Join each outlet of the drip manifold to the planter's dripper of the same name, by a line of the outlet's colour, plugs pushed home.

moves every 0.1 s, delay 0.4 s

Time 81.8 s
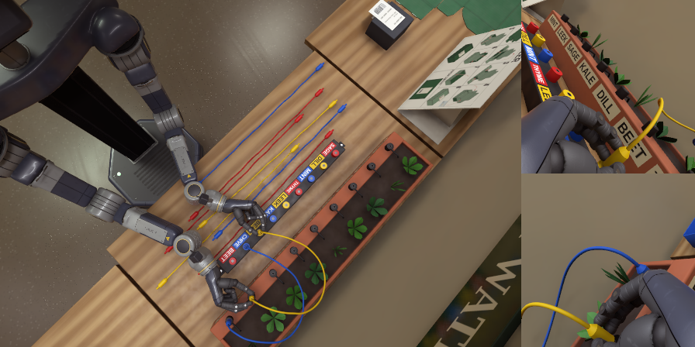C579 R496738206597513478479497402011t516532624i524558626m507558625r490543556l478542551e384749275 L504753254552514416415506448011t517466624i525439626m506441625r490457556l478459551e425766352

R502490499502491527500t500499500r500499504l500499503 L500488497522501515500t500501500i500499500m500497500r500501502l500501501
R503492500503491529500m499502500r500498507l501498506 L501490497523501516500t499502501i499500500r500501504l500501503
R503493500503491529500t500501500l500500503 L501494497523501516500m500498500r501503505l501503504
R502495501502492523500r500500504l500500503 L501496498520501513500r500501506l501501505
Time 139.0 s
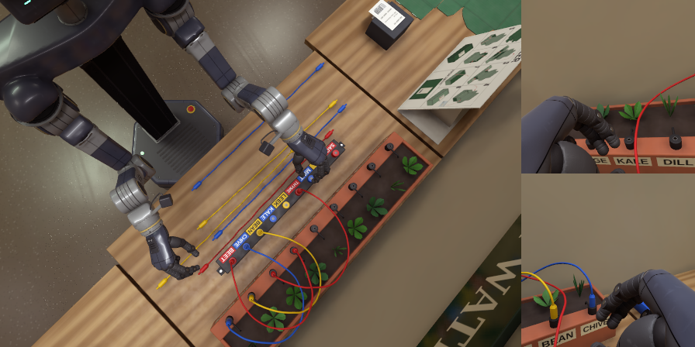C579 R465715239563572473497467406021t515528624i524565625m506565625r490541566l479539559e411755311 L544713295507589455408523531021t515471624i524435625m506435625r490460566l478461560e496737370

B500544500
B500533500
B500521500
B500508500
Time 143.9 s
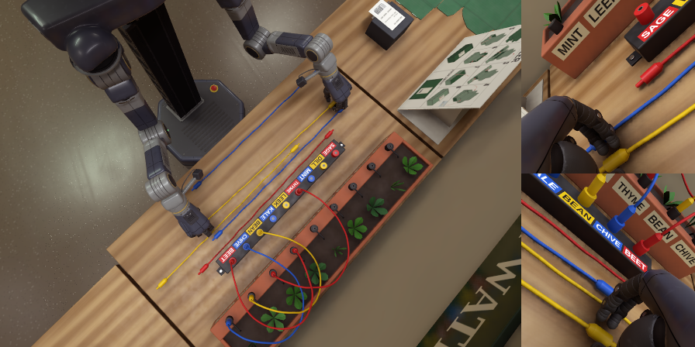C579 R457767260498599490568494427021t515528624i524565625m506565625r490541566l479539559e414764337 L573767368510600502432505573021t515471624i524435625m506435625r490460566l478461560e505763427

Rt500504500i500495500m500496500 Lt500497500i500504500m500504500
Rt500505500m500495500 Lt500496500i500505500m500505500
Ri500494500m500495500 Lt500495500i500505500m500505500
Rt500505500i500494500m500495500 Lt500496500i500505500m500505500
Rt501505500i500494500m500495500 Lt500496500i500505500m500505500
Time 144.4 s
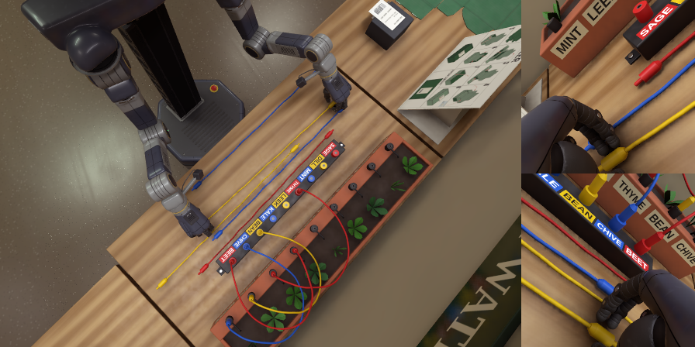C579 R457767260498599490568494427020t515529624i524564626m506564625r490541566l479539559e414764338 L573767368510599502432505573021t515471624i524436625m506436625r490460566l478461560e505763427

Rt501502499i500498499m500499499 Lt501500500i500501500m500503500
R499501501t501510497i499496498m499497498r500500499l500500499 Lt501492497i499503498m500503498r500500499l501500499
Rt502517494i498493497m499494496r500500497l501500498 Lt502484495i499506497m500505497r500500497l501500497
Rt503522492i498491496m499491496l501500497 Lt502478492i498509496m500508495
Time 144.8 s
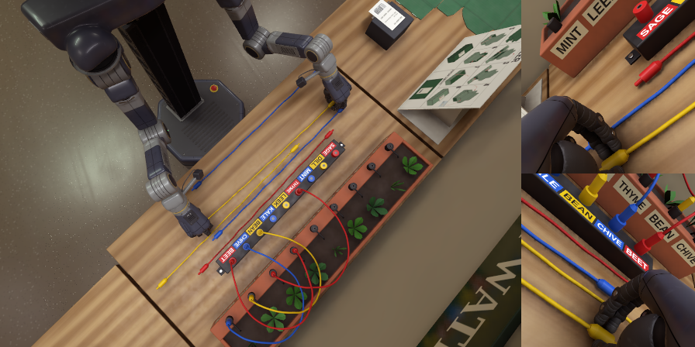C579 R457767260498599490568494427012t514532625i524558626m507558626r490541566l479539559e414764337 L573767368510599502432506573012t515468625i524441626m506441626r490460566l478461560e505763427

Ri498490496r500500497 Lt502480493r500500497
Rr500500497l501501497 Li498510497m499509496r500500497l501499497
Rr500500497
Rm500491496r500500497l500500498 Lr500500497
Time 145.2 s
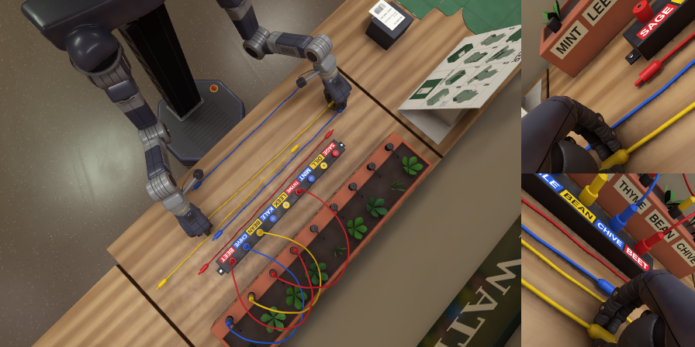C579 R457767260498599490568494427009t514534624i524558625m506558625r490540564l479539558e414764338 L573767368510600502432505573010t515466624i524442625m506442625r490460564l479461557e505764427

R500498500r500500497l500500498 L499498500r500500497l500500498
R501487501 L499489500
R502473502r500501497l500501498 L499477498r500499497l500500498
R505457502499502498500 L498464496499498501500
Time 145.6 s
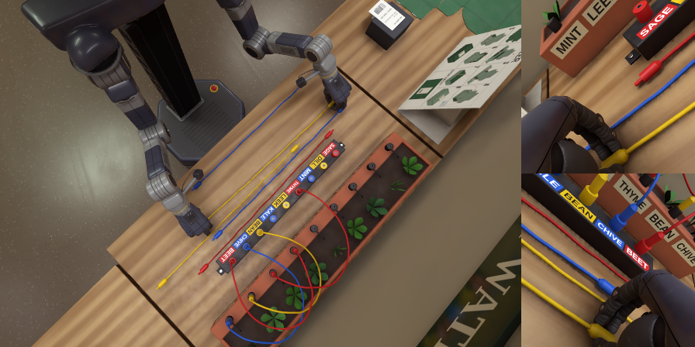C579 R457767260498599490568494427009t515534624i524558625m506558625r490540560l479540555e414764338 L573767368510599502432506573009t515466624i523442625m505442625r490460561l479460554e505764427

R507446502499506496500 L498454495497496501500
R509441502498512491500 L499449495494491501500r500499499l500499499
R510442501496517487500t502519493r499501499l500501499 L500449494490486502500e523480484
R511445500496519483500 L501453494487482501500e518482485
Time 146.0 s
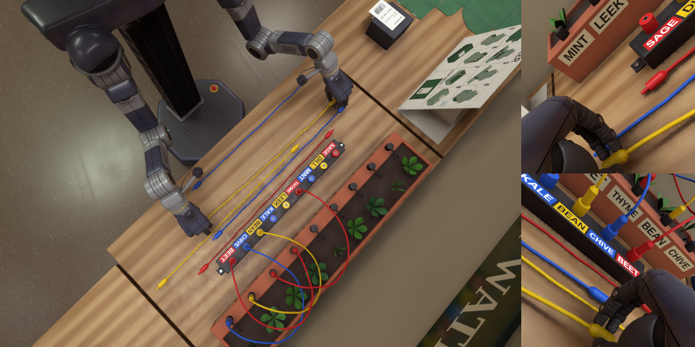C579 R459756261499599489567493426009t515534624i524558625m507558625r490541557l479540552e417761332 L572758366509600501431506572009t515466624i523442625m505442625r490460558l479460552e510760424

R513449500496519481500 L501455494485479500500m500508496r499499499l500499499
R516451498497518481500 L502456493484478499500
R519452495498516480500 L503457490483478497500
R524455492498515480500 L505457488483478496500
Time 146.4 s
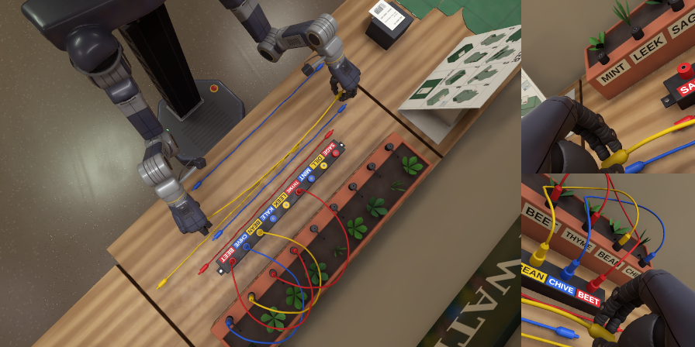C579 R464731260514597483545478413009t514534624i524558625m507558625r490542556l478541551e426753323 L572736363509599489418513556009t515466624i523442625m505442625r490459557l478459551e520752417

R530459489498514480500 L507457487482479495500
R538467484499512479500 L512460483481480493500
R544476481500511478500 L517463479480481492500
R550485481500510477500 L523472474479483492500
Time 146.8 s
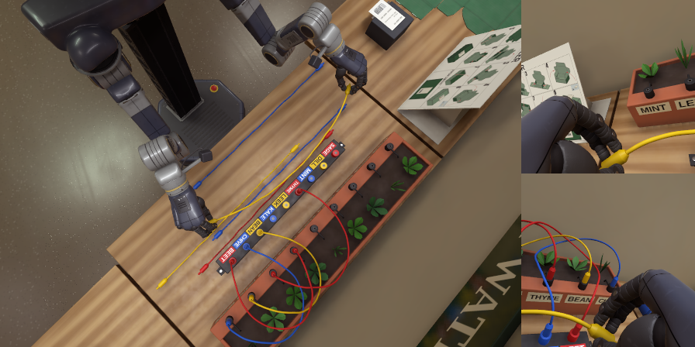C579 R474709257537589473513466407009t514534624i524558625m507558625r490542556l478541551e436745320 L575716358519593468406526520009t515466624i523442625m506442625r490458556l478458551e523746408

R554493485500509476500 L528481469479486491500
R555504496501508476500 L531490465478489491500
R553515509502508475500 L529498463476492492500e494502496
R545526524502507475500 L521511462474496494500
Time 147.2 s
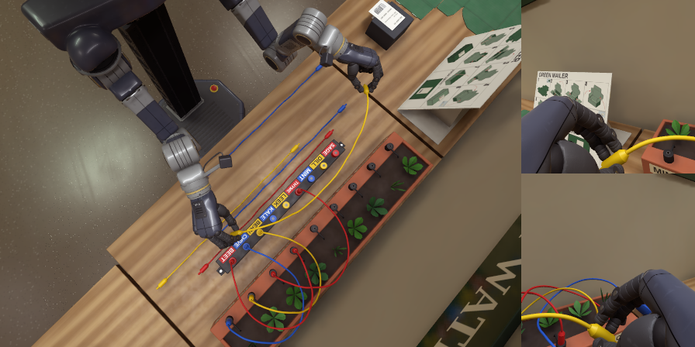C579 R494697249558573464485466407009t514534624i524558625m507558625r490542556l478541551e445739321 L583700347540577450408536483009t515466624i523442625m506442625r490458556l478458551e523740400

R535535535502507475500 L513523461473499496500
R523541537502506475500 L504533464473503499500
R514544535502505476500 L497538467473507502500
R504548533502505479500 L496540470475510506500
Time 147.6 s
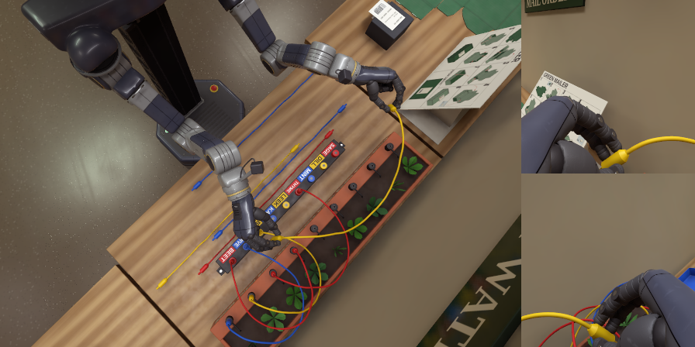C579 R518702251576548457463478410009t514534624i524558625m507558625r490542556l478541551e450743333 L596698330554551433416534459009t515466624i523442625m506442625r490458556l478458551e519741397

R498552530501504482500 L496541471478511507500
R495554524501502488500 L497544478485508506500
R495554518501501493500 L497546485491505505500
R496544510 L498538492
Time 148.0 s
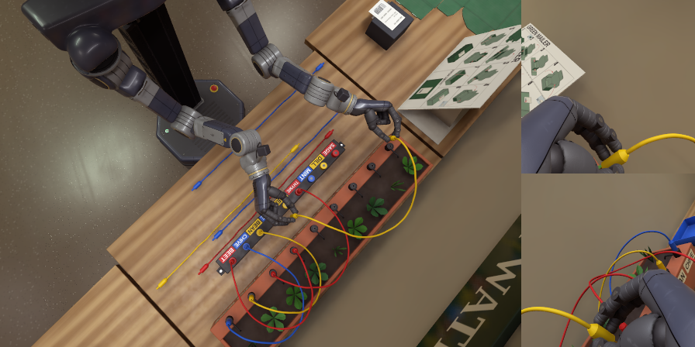C579 R526721266585521451451495413009t514534624i524558625m507558625r490542556l478541551e441757349 L596712313545522414411514457009t515466624i523442625m506442625r490458556l478458551e512749399

R498531505 L499527498
R499515502 L499513500t501481493r500499500
R499504501 L499504501
hold
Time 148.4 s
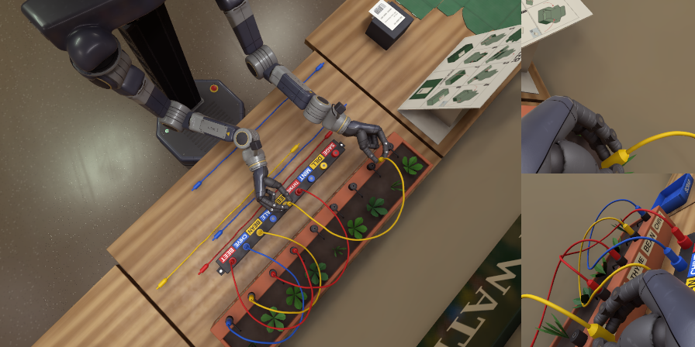C579 R525744274585511449449501414009t514534624i524558625m507558625r490542556l478541551e429764355 L595731305536511407407501463009t515466624i523442625m506442625r490458556l478458551e507753401

hold
hold
hold
L500498501
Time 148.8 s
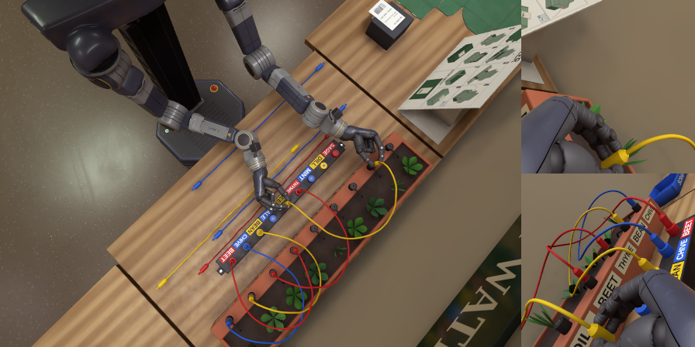C579 R525748275585511449449501414009t514534624i524558625m507558625r490542556l478541551e428765356 L594735305536511407407501463009t514466624i523442625m506442625r490457556l478458551e506754401

L500497501
hold
R499499500
hold
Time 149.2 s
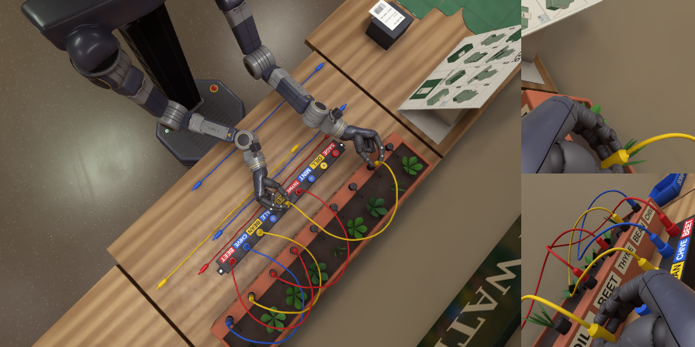C579 R525748275585511449449501414009t514534624i524558625m507558625r490542556l478541551e428765355 L595734305536511408407501463009t514466624i523442625m506442625r490457556l478458551e506753401

hold
hold
hold
hold
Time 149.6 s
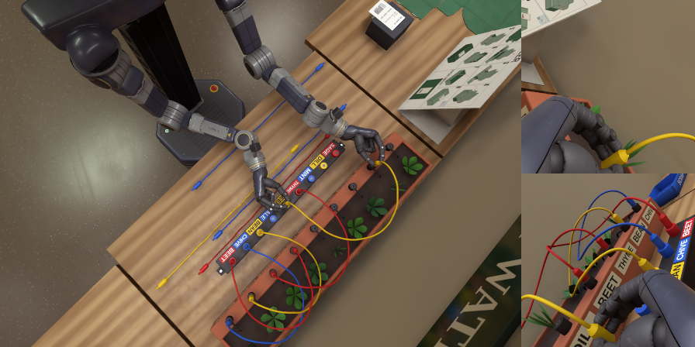C579 R525748275585511449449501414009t514534624i524558625m507558625r490542556l478541551e428765355 L595734305537511408407501463009t514466624i523442625m506442625r490457556l478458551e506753401

R499502501500500499500 L499501501
R500504502 L499503500
R500504502 L499504500
R499503501 L499503501499501500500
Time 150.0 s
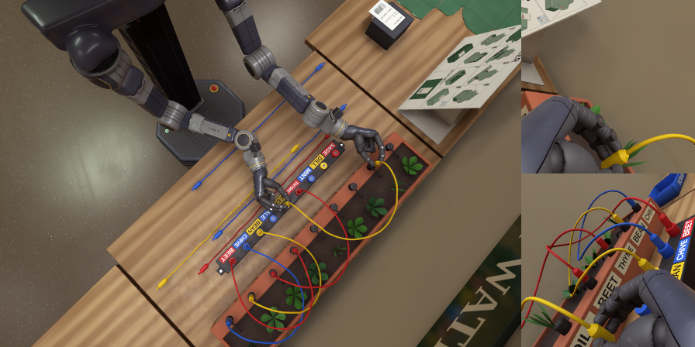C579 R525748275585511449449501414009t514534624i524558625m507558625r490542556l478541551e428765355 L595734305536511408407501463009t514466624i523442625m506442625r490457556l478458551e506753401

R499504501 L499503501
R499504501 L499503501500500500500
R499503500 L499503500
R499502500 L499502500
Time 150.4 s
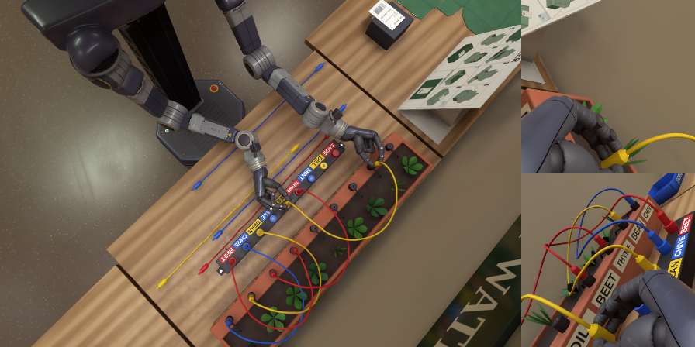C579 R525750275585510449449502414009t514534624i524558625m507558625r490542556l478541551e428765356 L595736305536511407407500464009t514466624i523442625m506442625r490457556l478458551e506754401

hold
L499501501
hold
hold
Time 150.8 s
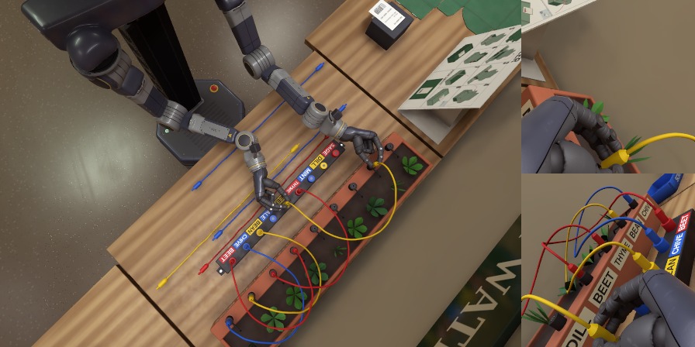C579 R525751275585510449449502414009t514534624i524558625m507558625r490542556l478541551e427765356 L595737305536510407407501464009t514466624i523442625m506442625r490457556l478458551e505754402

R499503500t503522492i497488496m499490496r500501499l500501500 L499504501t502480493i498511496m500509496
R499505500499500501500t503523491 L499506501501500499500t502478492i498512495m500510496
R499508500i497487495m499489495 L499509501501500498500
R500509500498500501500 L499511501501500498500m499510495
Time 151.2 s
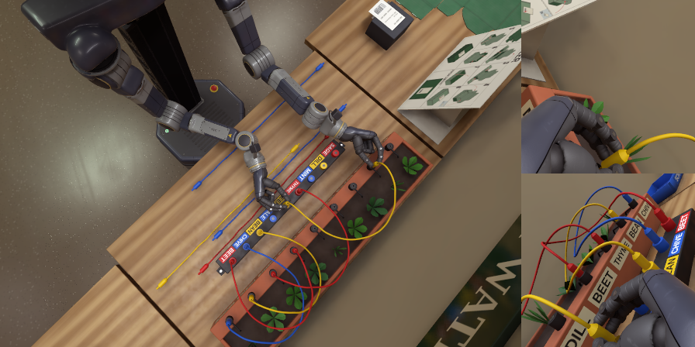C579 R525751275585510449449502414009t515534624i524558625m507558625r490542556l478541551e427765356 L595737305536510407407501464009t514466624i524442625m506442625r490457556l478458551e505754402

R500508500 L500511501
L500508500
R500506500
hold
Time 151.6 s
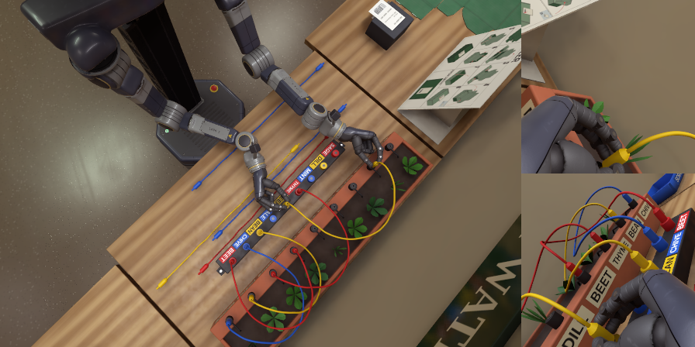C579 R525753275585509449449499414009t516534624i524558626m506558625r490543556l478542551e427765355 L594738305536509407407503464009t515465624i524442625m507442625r490457556l478458551e505754402

hold
R499503500t501517494i498490496m499492496 L499504501t500484494i498510496m499508496
R499500501501500502500t500506498i499496499m500497499 L499500501502500501500t500494498i499503499m500503499
R500497500503500505500t500499500i500501500m500501500 L499497500505499502500t500501500i500499500m500499500
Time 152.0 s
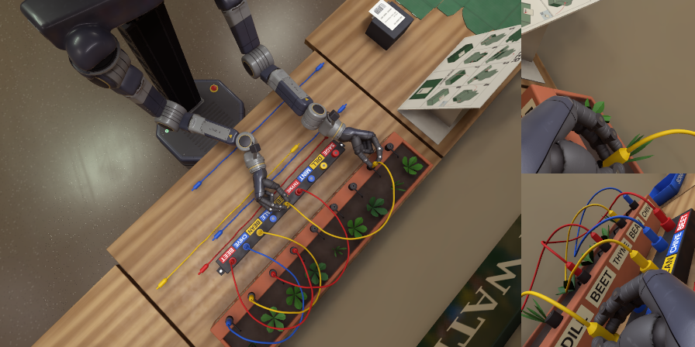C579 R525753275585509449449499414008t516534624i524558626m506558625r490543556l478542551e427765355 L594739305536509407407504464009t516465624i524441625m506442625r490457556l478458551e505754402

R500494500506500509500t500498500i500502500m500502500 L499494500510499504500t500502500i500498500m500498500e510494498
R500490500509500515500t500497500i500503500m500503500 L500489499517500508500t500503500i500497500m500496500
R501486500512499521500t500497500i500504500m500504500 L500486498522500511500t500503500i500496500
R502486499514499524500 L499487497525500511500i500497500m500497500
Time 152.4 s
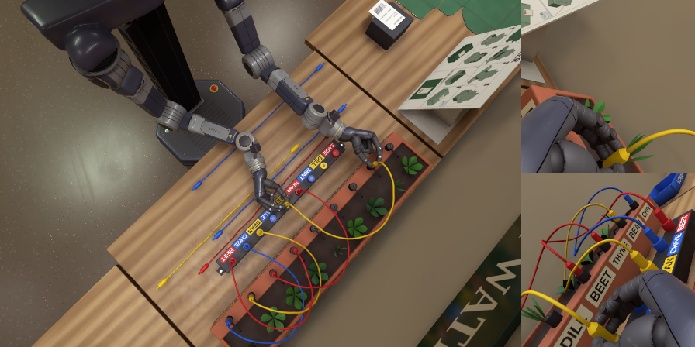C579 R525753275585514449449499414011t516533624i524559626m507559626r490543556l478542551e427765356 L595738305537513408407504463011t516467624i524441625m506441625r490457556l478458551e505754402

R503489499514499525500t500499500i500503500m500503500r500499502l500499501 L499489496527500511500i500498500m500498500r500501504l500501501
R503492499514498525500r500497503l501498505 L500491496526500512500l501502505
R502494499513498523500r500498506l500499503 L500494497525500512500m500499500r500503504l500502504
R501496499510499518500r500499504l501498505 L499496499519500509500r500501505l501501506
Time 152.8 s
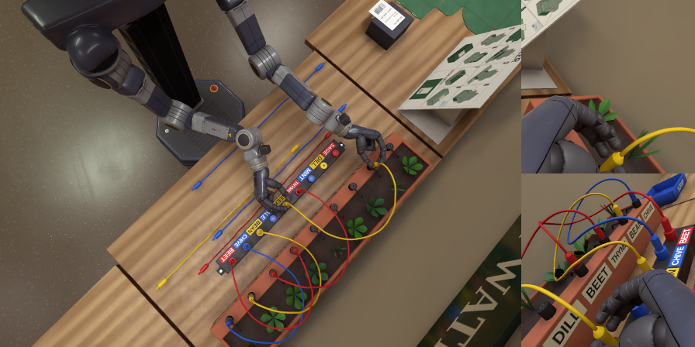C579 R525750275577546455449500414018t515530624i524563626m507563625r490543556l478542551e437761354 L595735305533545417407502464018t516470624i524437625m506437625r490457556l478458551e512746396

R500497499506499512500t500504501i500494500m500495500r500500507l501499505 L499496500512500505500t499496500i500505500m500504500r500501506l501501505
R499498500503500506500 L499498501506500502500m500505500
Rt500505500i500493500m500494500 Lt499496500i500506500
Rt500507500i500493500m500494500l500500501 Lt500496500i499506500m500505500l500500501
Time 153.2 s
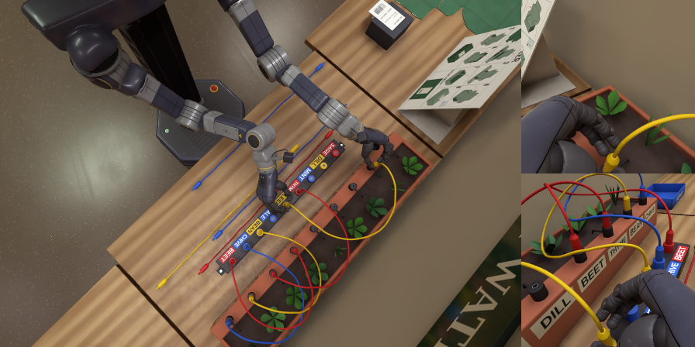C579 R526748275557576469451500413020t515530624i524565626m507564625r490540561l478540555e451750349 L595734304523576439407500464019t516470624i524436625m506436625r490460561l478460555e518729385

Rt500506499i500493499m500494499 L499499501500500500500t500496500i500506500m500505500
Rt500502499i500494499m500498499 Lt500496500i500506500m500505500
Rt501518493i498492496m499491495r500500499l500500499 Lt501492497i499505498m500504498
Rt503533485i496484493m498483491r500500497l501500497 Lt503475489i497512494m499511493r500500497l500499498
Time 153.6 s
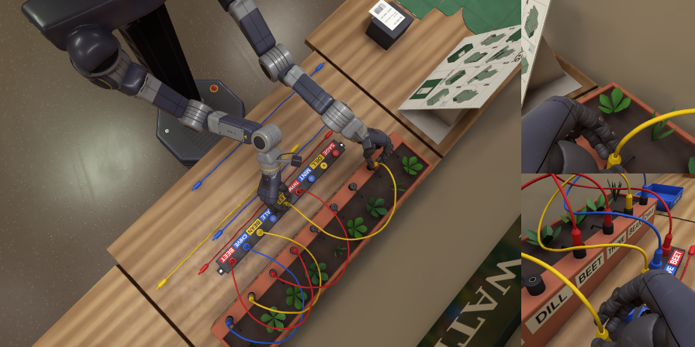C579 R526748275553580471451500413009t515534625i524557626m507559626r490540566l479539559e453747348 L595734304522580444407500464009t515466624i524442626m506441625r490460566l479461559e519725384

Rt504535483i495483492m498482491 Lt506458477i494522489m498521488l501500497
Ri496485493r500500497 Lt507456474i494524488m498524486r500500497
Rr500500497l501500498 L499500500r500500497l501499497
R500502500t503535482m495480490l501500498 L499503500r500500497l501499497
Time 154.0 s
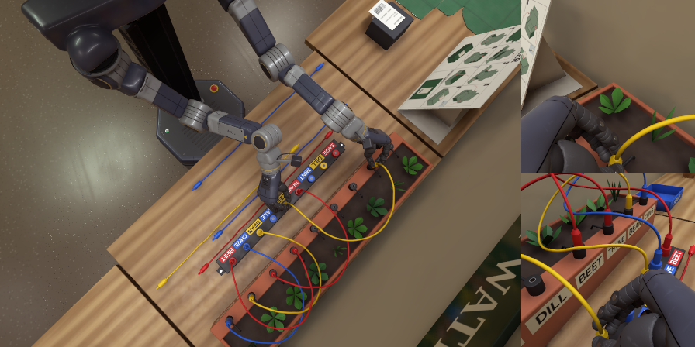C579 R526748275553580471452500413003t515537624i524552625m505557625r490540565l478539559e453747348 L595733304521580444407500464005t515464624i524446625m506443625r490460566l479461559e519725384

R500505499t504538479i493487494m494478488r500500497l500500498 L499507500
R500508499t505542475i492485492m495476486r500500497l500500498 L499510500t507458475m498525485r500499497l500500498
R501512500t506543473i493483491m497474485l500500498 L499514499
R502515501i494481489r500501497l500501498 L497517498r500499497l500500498
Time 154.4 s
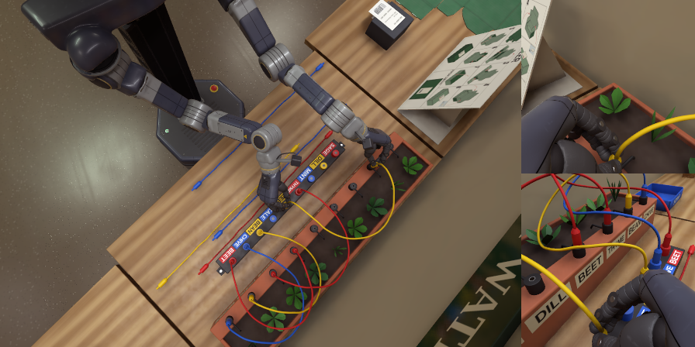C579 R526748275553579471451500413000t517538624i526548623m509558626r490540561l479539555e453748348 L595733304522580443407500464001t514461623i524446626m507442626r490460561l479460555e519725384

R502517503l500501498 L495520498
R501520504 L496522500t507459474i493525487m498527484r500499498l500499498
R500522504 L496524501
R499523503r500501499l500501499 L498523501
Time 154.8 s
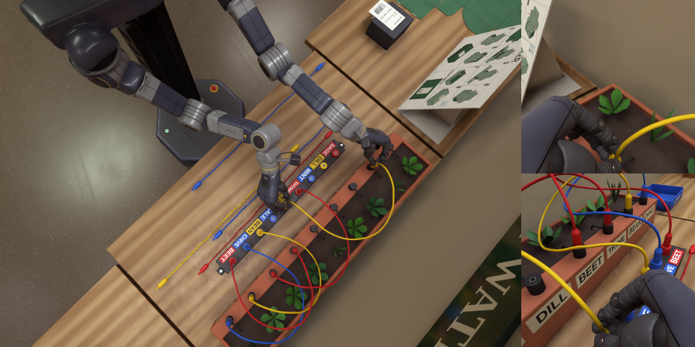C579 R526749275554578469451500413000t514540624i523550624m506559626r490540558l479540553e452748348 L594734304523578442407501464001t514460623i524446626m506441627r490459558l479460553e518726384

R498524501 L500523501t507464479i493523489m497526485r500499499l500499499
R498524499 L501523500t505468483i493520491m498523487l500499500
R500524498504500504500r499502499 L503523498t504472487i494518492m498521489r500499500l500500501
R502524498 L502523496
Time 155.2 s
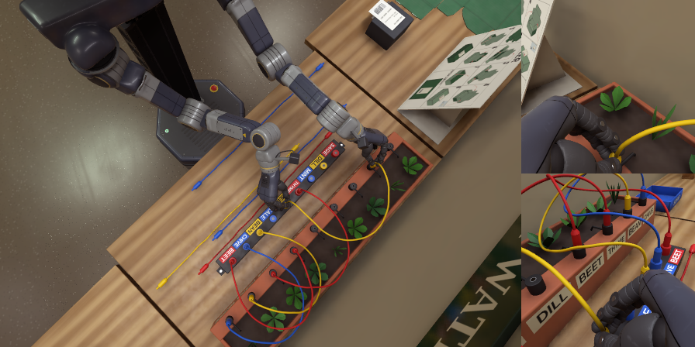C579 R526749275555577468451499413000t515540623i524550624m506559627r490541557l478541552e451749349 L594735305524578442407502464000t514459623i526446626m507441628r490458557l478459551e518728385

R503524498 L501522494t502476490i493516494m500517491r500500502
R502524500 L501522494t501482492i493513495m501513493r500501502l501501502
R501524501 L500522496t500487495i493511496m501511495r500501503
Lt498493498i495510497m501508497l501501502
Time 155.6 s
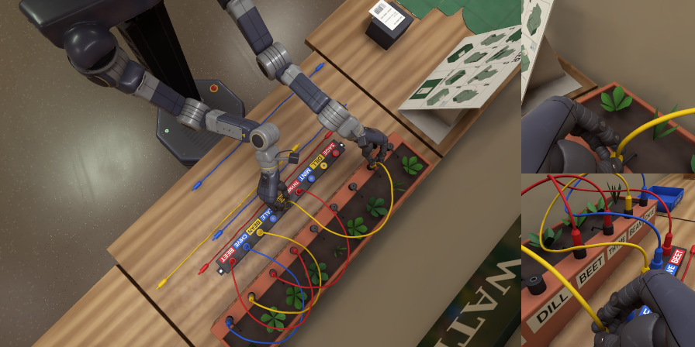C579 R526749275555577468452499412000t515540624i524550624m506559627r490543556l478541551e452749348 L594735305524578442407502464000t517459623i529446626m504443627r490457556l478459552e518728385

Lt498494499i495510497r500501503l500501502
L500521495
L500521495502500503500
Lt497494498i495511497m500507497r500500502l501500502
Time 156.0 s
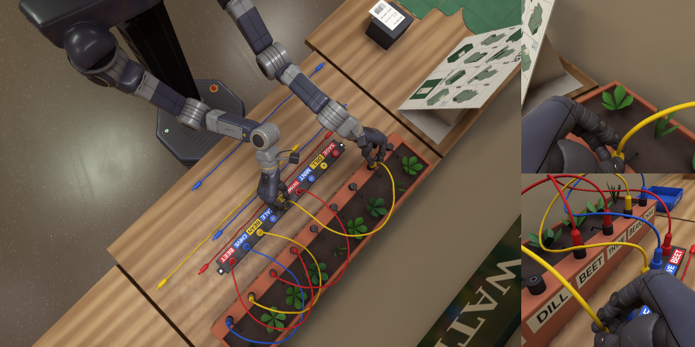C579 R526749275555577468451499413000t515540623i524550624m506559627r490543556l478541551e452749349 L594736305524578442407502464002t518460624i527443627m505443627r490458559l479460554e518728385

hold
Rt506541475m498474485 Lm500508497
R500516500t505537479i495484492m499476487r500500501l500500501 L500514496t497496498i496509497m500506497
R500504500t502517492i498496497m499488493r501497503 L499504500t497502500i498501499m500500498r500501502l500500501
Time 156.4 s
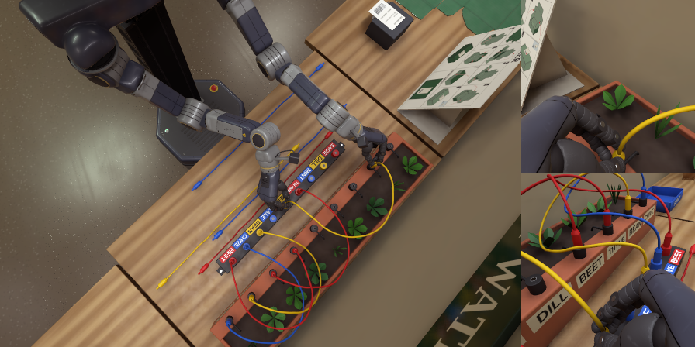C579 R526749275555577468451498413000t515540623i524550624m506559627r490543556l478541551e452749349 L594736306524578442407502464003t518460624i527442628m506443627r490459562l478461556e518729385

R498494501t501495500i500510501m500501498r501497506l501498505 L498496502t497509500i498496498m500494498r499500502l500500502
R493485503t501489501i502514501m501506498r500498509l501498507 L496490505t497510501i498493498m500492499
R485470502t501487501i501515501m501506499 L493479509t498510500i499492498r500500502l500500502
R477458500t500490501i499510500r500501504 L490468513t499505500i499496499
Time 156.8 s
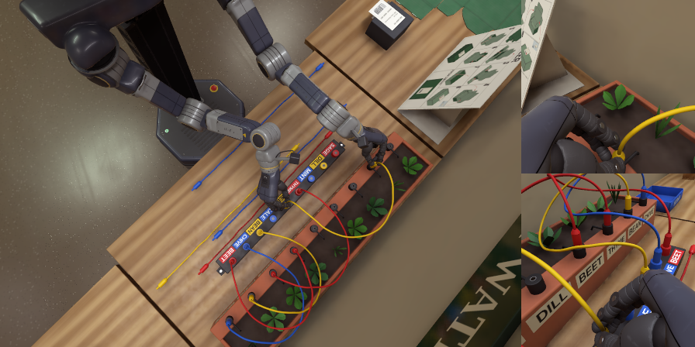C579 R526749275554579470452499413000t514540623i523550624m505559627r490542557l478541552e452748348 L594735306523579443407501464004t518461624i526441628m506443626r490459563l479461557e518728385

R472458494495498498500t500497500i499503500m500501500r500500502l500500502 L489466513501502499500t500502500
R468462486489495497500i499499500 L488469512504504499500i499501500
R468470481484492496500t500501500m500499500 L486473511506507499500
R469477480480490495500 L485477510506509499500i500501500
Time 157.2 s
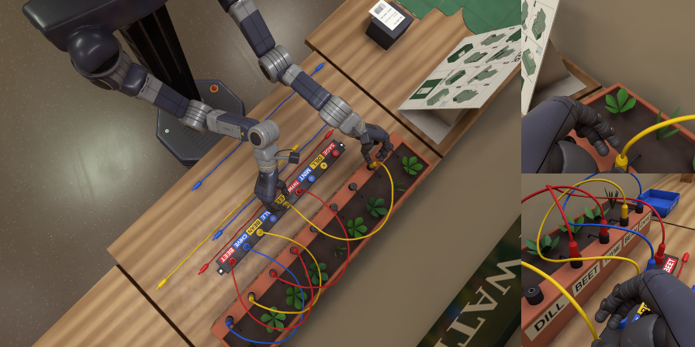C579 R521737275553580471452500412022t515528624i524566625m506565625r490540565l479539558e454746347 L592727309522580444407500464022t515471624i524434625m506435625r490460566l479461559e518728385

R468482479478489496500 L482482511508511498500
R467484477478488498500 L477485511509513498500
R465487475480487500500e463519491 L473491511510514498500
R463489472482487502500e465514488 L471496511510514498500e502507506
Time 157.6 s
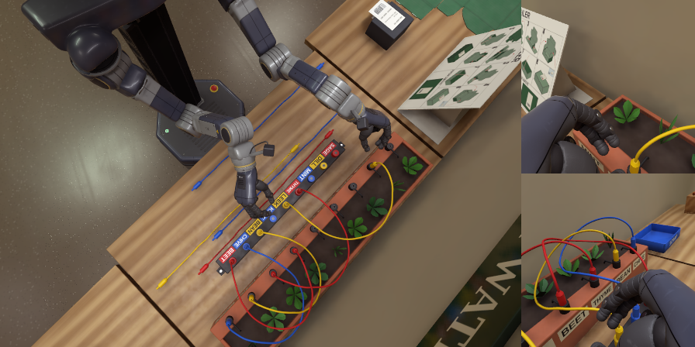C579 R507723268561568460461482410021t515529624i523565625m506565625r490540566l478539560e446753345 L586715314518583448404504473022t515472624i523435625m506435625r490460566l479461560e519726385

R466492475486489503500 L475501510509513498500
R474495482490492503500 L481503508507510498500
R485498490494495503500 L489503505504506499500
R494499497 L496502503
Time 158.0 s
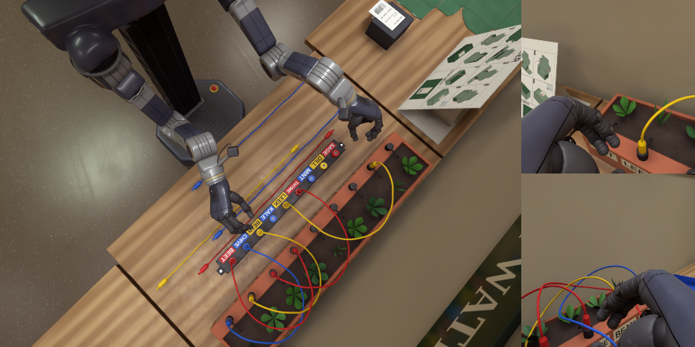C579 R492716256569556454479454413021t515529624i523565625m506565625r490540566l478539560e430761341 L575711319512590458401510495022t515472624i524435625m506435625r490460566l479461560e520727386

R499500500500500500500
hold
hold
hold
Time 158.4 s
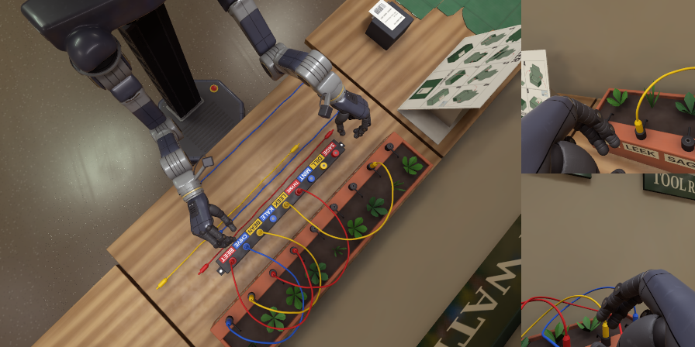C579 R485714251571554455489445417021t515529624i523565625m506565625r490540566l478539560e424762339 L569712321510592463401513506022t515472624i524435625m506435625r490460566l479461560e520730388

hold
R500500502 L499500501
hold
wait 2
B500495500
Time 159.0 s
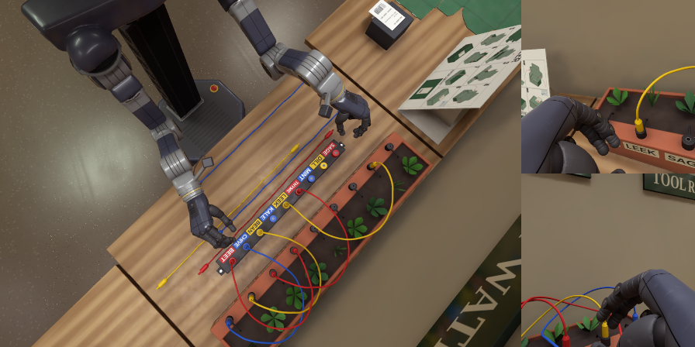C579 R485715251571554454488446417021t515529624i523565625m506565625r490540566l478539560e424762339 L569713321509592463401512506022t515472624i524435625m506435625r490460566l479461560e520730388

L500500501 B500483500
B500471500
L495499496501500500500 B500467500
B500474499
hold
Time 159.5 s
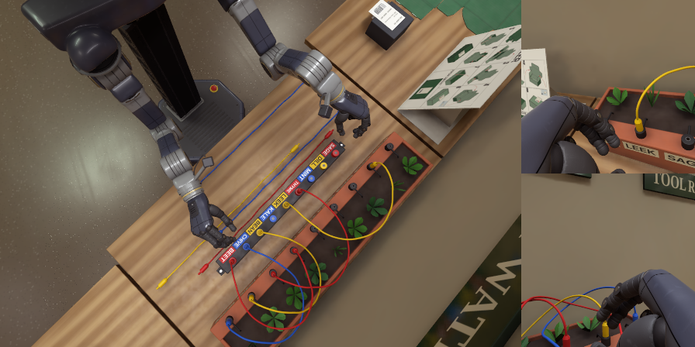C579 R484714250571554454488445417021t515529624i523565625m506565625r490540566l478539560e422762337 L569713321509592462401512506022t515472624i524435625m506435625r490460566l479461560e518730386

hold
hold
hold
hold
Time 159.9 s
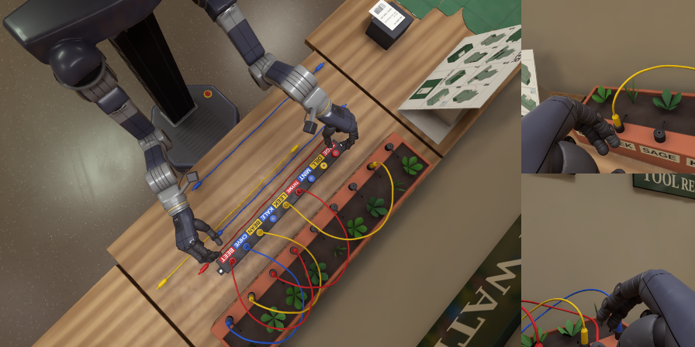C579 R473716239571554455488446417021t515529624i523565625m506565625r490540566l478539560e414762329 L557712309509593464401512506022t515472624i524435625m506435625r490460566l479461560e510730377

hold
L497499499
hold
hold
